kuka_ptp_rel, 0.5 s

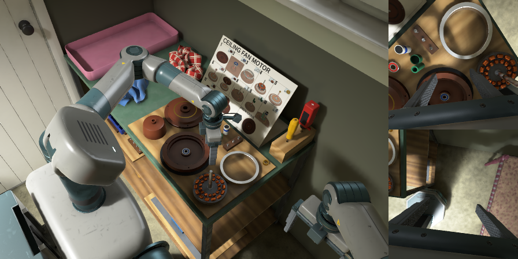R joints -30 125 35 127 -65 72 -127, 448 -337 245, 0 0 -100, 0 -100 0, 128. L joints 86 37 -91 116 -95 88 -133, 530 148 74, -1 0 -100, -52 -85 0, 90. Torso joints 662. Base. Camera 27 -390 1075, 40 51 -76, 79 -62 0

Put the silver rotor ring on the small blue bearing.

R: PTP_REL {A1 0.06, A2 -0.03, A3 0.00, A4 0.07, A5 0.00, A6 0.01, A7 0.05}
L: PTP_REL {A1 -1.57, A2 -11.93, A3 -0.11, A4 -14.48, A5 -1.05, A6 -0.76, A7 -1.33}
